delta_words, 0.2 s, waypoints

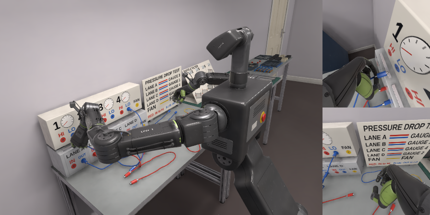R 55 552 1252, -47 81 -35, -48 10 87, 4, tips 18 33 106, 18 61 108, 6 43 74, -10 40 67, -21 39 60. L -422 578 901, -10 80 59, 59 -43 68, 0, tips 17 -37 106, 20 -53 108, 6 -45 62, -10 -43 56, -22 -42 51. Base. Camera 738, -3 42 91, 100 6 0

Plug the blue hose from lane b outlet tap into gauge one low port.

R right 0t500500500i500500500m500500500r500500500l500500500 L left 9 down 3 away 8 tipaway 0t502489495i501512493m500500500r500500500l501500500
